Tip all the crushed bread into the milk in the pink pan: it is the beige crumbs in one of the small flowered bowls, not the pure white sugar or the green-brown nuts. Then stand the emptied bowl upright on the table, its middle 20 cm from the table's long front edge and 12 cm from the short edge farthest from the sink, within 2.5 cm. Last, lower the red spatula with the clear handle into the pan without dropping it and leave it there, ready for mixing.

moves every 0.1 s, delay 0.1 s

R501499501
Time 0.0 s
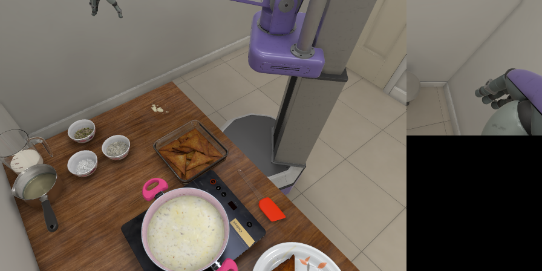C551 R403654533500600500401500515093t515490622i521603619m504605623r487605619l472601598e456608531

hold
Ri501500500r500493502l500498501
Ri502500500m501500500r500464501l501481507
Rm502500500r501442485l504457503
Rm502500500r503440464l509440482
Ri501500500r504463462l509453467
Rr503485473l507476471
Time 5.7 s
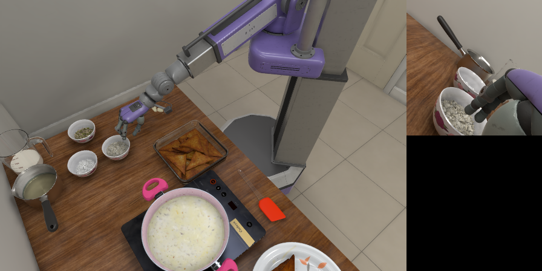C551 R433710419472594480423465446030t515525622i524570623m506569622r491532578l482532571e486665461

hold
Rt500503500i500495500m500499501
R500501500t500505500m500496501
R499503500t500501499m501500500
R498505499t500508498i500494499m500496499r500499498l501500499
R498505500t500502500i500499500m500498500r500500499l500501500
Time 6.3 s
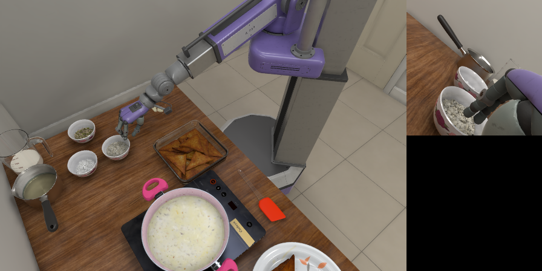C551 R433711419472594480423465446023t515528622i524565623m506568623r491532578l482532571e486666461

R499505500
R499504500
R499504499
R498504499
R498505500
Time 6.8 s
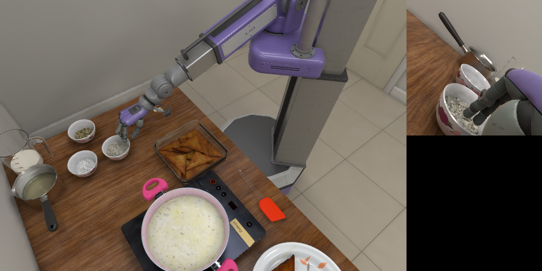C551 R432714418472594480423465446019t515530622i524565623m506565623r491532578l481533570e485668460

R498505500
R499505500
R499505499
R499505500
R498505500
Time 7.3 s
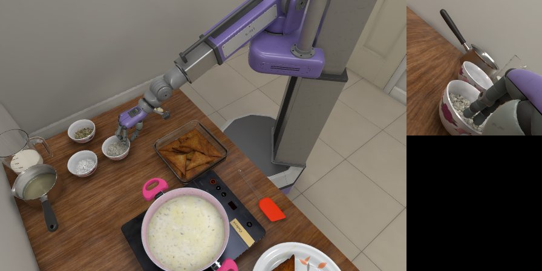C551 R431717418472594480423465446019t515530622i524565623m506565623r491532578l481533570e484671460

R498504500
R499504499
R499504499
R499504500
hold
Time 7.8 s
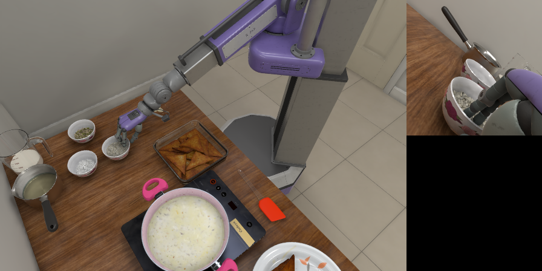C551 R430720417472594480423465446019t515530622i524565623m506565623r491532578l481533570e483673459

R500501501
hold
hold
Ri500499500m500499500
Rt500503500i500494499m500495500
Rt500504500i500493499m500494500
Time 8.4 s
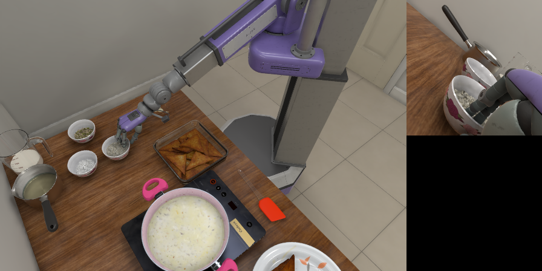C551 R430720417472594480423465446019t515530622i524565623m506565623r491532578l481533570e483674459

Rt500505500i500494499m500494500
Rt500504500i500495499m500494500
Rt500504500i500495499m500494500
Rt500504500i500496499m500494500
Rt500504500i500497499
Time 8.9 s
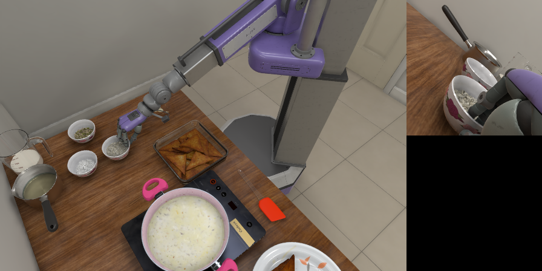C551 R430720417472594480423465446004t515536622i524555621m506556623r491532578l481533570e483674459

Rt500507497i499497499m500496498l501500500
Rt502519491i498491497m499491494r500499496l501499497
Rt504529484i496486494m498485490l502499496
Rt504529484i496485494m498485491r500499496
Rt504529484i497484493m498484491r500499496l502500496
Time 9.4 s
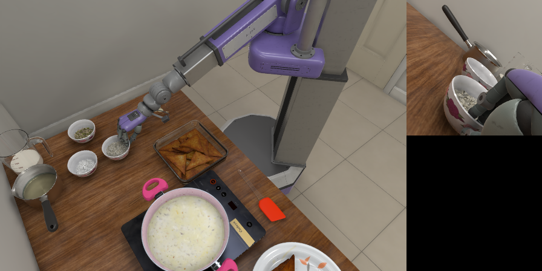C551 R430720417472594480423465446000t515539621i523553621m507552622r492531575l482532568e483674459

Rr500499496l501499496
Ri501484493m498486492r500499496l501499496
Rr500499496l501499496
Rr500499496l501500496
R500497501t506530483i499485493m499486492r500499496
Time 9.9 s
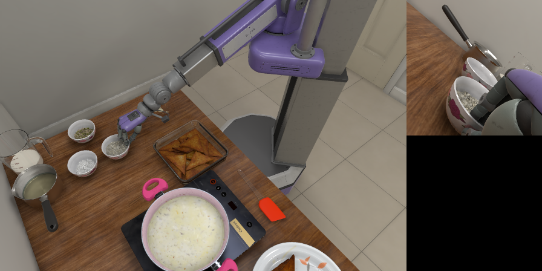C551 R430721417472594480423466446000t514539621i521552620m506551622r492530570l483530561e483674459

R501486500r500499496l500500498
R502473499r500500496l500500498
R503459498i497487494
R503452498
R503447498i495488495r500500497
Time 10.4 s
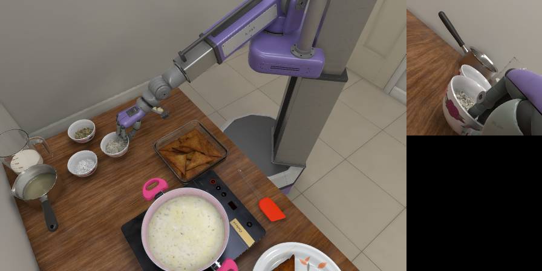C551 R430713417472594480423466446000t514539621i525552620m506552622r492529565l483530557e483667459

R503447497
R504447496m498483490
R506447494i497485494
R513452486500502500500
R521459476500505500500
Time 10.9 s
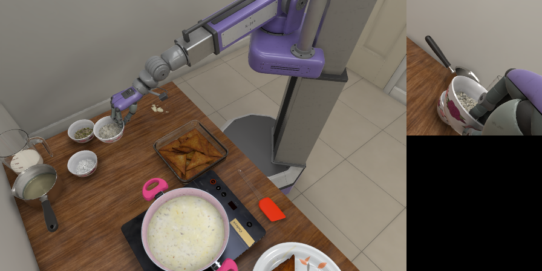C551 R432688415472594480423466446000t513540621i522553621m506552623r492529564l483530556e485646458

R530472464500507500500
R536484457499509501500t508530483i496488495
R539492453499510501500
R540496452499510500500
R539497453500510500500
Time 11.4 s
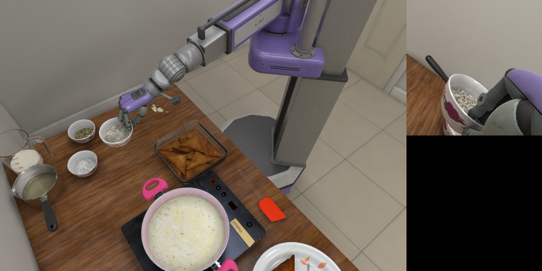C551 R445676398470594484418466455000t513539621i523551620m507552623r492529564l483530556e499637440

R540498452500510500500
R539497452499510500500
R540497452499510500500
R539497453500510500500t509530483
R539498453500510500500
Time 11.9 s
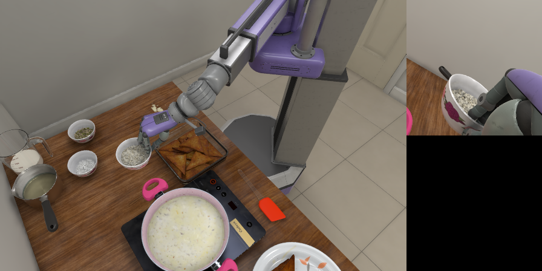C551 R464675375468594489411466470000t513539621i523551620m507552623r492529564l483530556e516636415

R539497452500510500500
R540497452499509499500
R539496452498508497500
R538496453497507494500
R537495454495505489500
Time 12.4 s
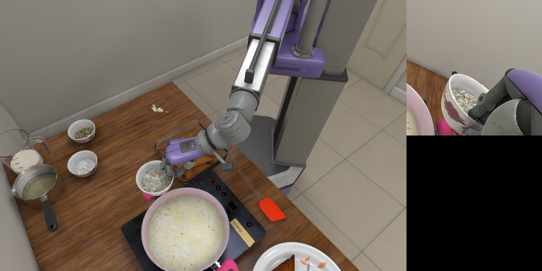C551 R483674352467594493407467484000t514539621i523551620m507552623r492529564l483530556e532635387

R536495455492504485500t510531482
R533495458490502483500
R530495461490501482500
R525495469491499484500
R519495476492499486500
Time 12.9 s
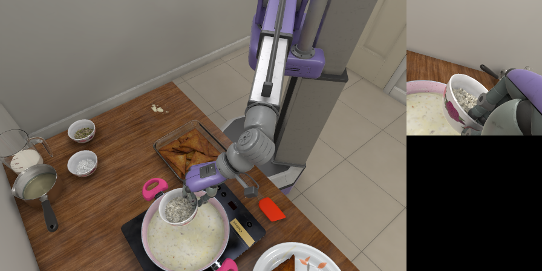C551 R500673330489598484401487493000t514539621i523551620m507552623r492529564l483530556e539628369

R511496486495499491500
hold
hold
hold
hold
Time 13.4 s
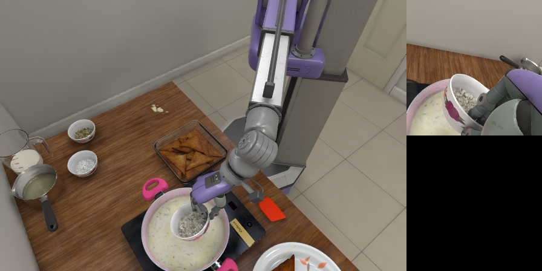C551 R506672323502597477400500493000t514539621i523551620m507552623r492529564l483530556e538624365

hold
hold
R499499501
hold
hold
hold
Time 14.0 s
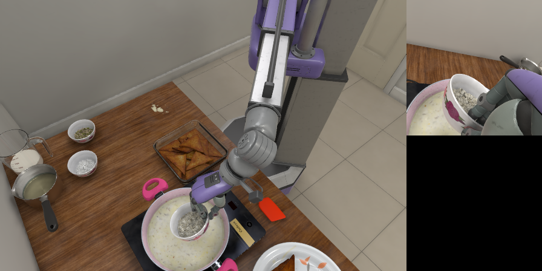C551 R505672323502597477400500493000t514539621i523551620m507552623r492529564l483530556e538625365

R498498503497501496500
R495497504494501490500t511531482m498483490
R493496505491500485500
R491495505490500482500
R491496506490500481500m499485491
R490496506489500481500
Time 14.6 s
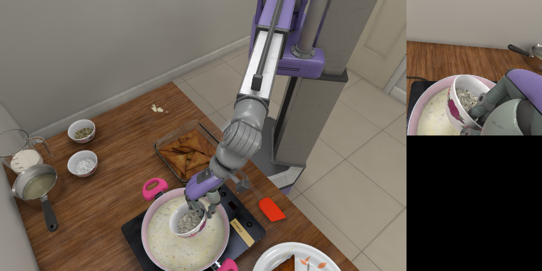C551 R504672324518593468402516493000t515539621i523552620m506551622r492529564l483530556e530622370

R491496506489499481500
R491496506489500480500m499486492
R490496507489500480500
R490497507489500481500
R490498507489500481500
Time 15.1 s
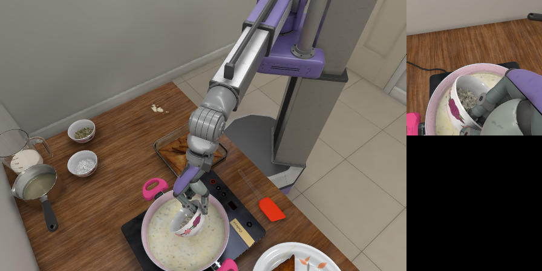C551 R501670325545576453411545487000t516539622i523552620m507551622r492529564l483530556e514622379

R491500506490500481500
R491501506489500480500
R491501506489500480500
R491501506489500481500
R491502506489499481500
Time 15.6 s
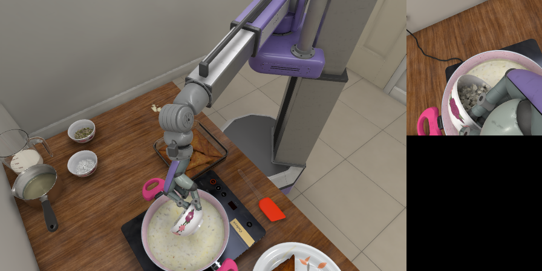C551 R497669327565548441429567477000t517539622i523552620m507550622r492529564l483530556e498628388

R492504506489499481500
R492504506489500481500
R492505506490500480500t506531482
R493504505490500481500
R493506505489500481500
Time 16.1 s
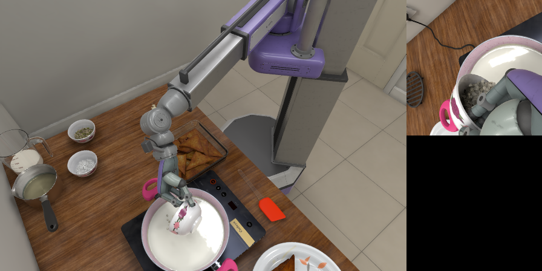C551 R494670329575515436453581464000t517539622i523552620m507550622r492529564l483530556e486640395

R494506504489500481500
R494507504489500480500
R495507504489500480500
R495507504489500481500
R495508504490500481500
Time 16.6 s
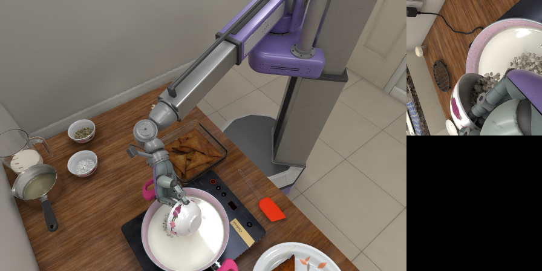C551 R491672331574479436480584449000t517539622i523552620m507550622r492529564l483530556e477656399

R497507503491499484500
R498505502492500487500
R499502502495500492500
Rt505532481m498489493
hold
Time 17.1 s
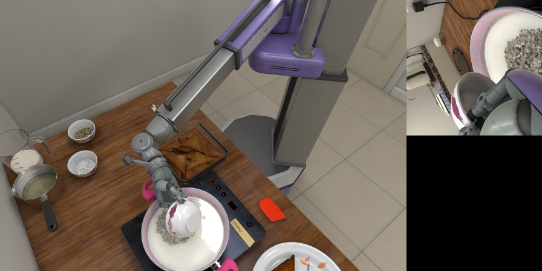C551 R489675332566454441500579438000t517539622i523552620m507549622r492529564l483530556e474671400

hold
Rm499490494
hold
hold
Rm500491495
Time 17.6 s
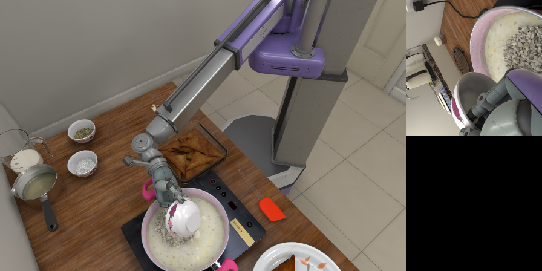C551 R488675332566453441501578438000t516539622i523552620m505550621r492529564l483530556e474671400

hold
R502499500
Rm498489494
hold
R501498501
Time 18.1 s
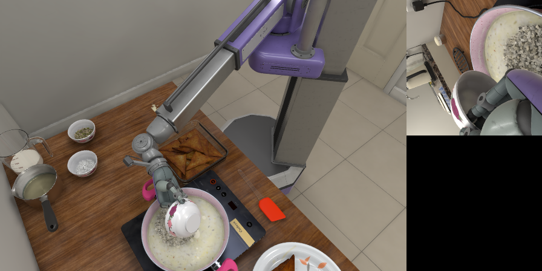C551 R489675332566453441500579438000t516539622i523552620m507550621r492529564l483530556e474671400

hold
hold
R501495500502500505500
R502492500505500510500
R503488500508500515500
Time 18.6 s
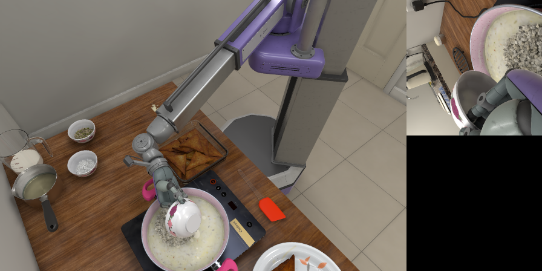C551 R489675332567455441499579439000t517539622i523552620m508550621r492529564l483530556e474670400

R504487499510500517500
R505486499510500519500
R505486498510500519500
R505486499510500519500
R505487500510500519500
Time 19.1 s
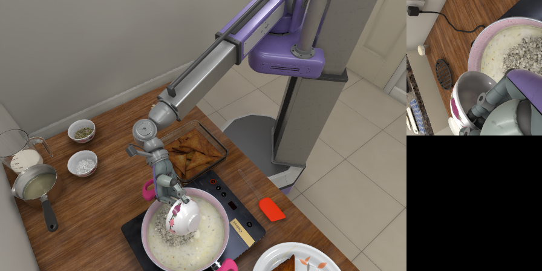C551 R491670331575484436476584451000t517539622i523552620m508550621r492529564l483530556e478653398

R506488501510500519500
R506489501510500519500
R506490501510501519500
R506490502510500519500t504532481i497488495
R506490504511500519500
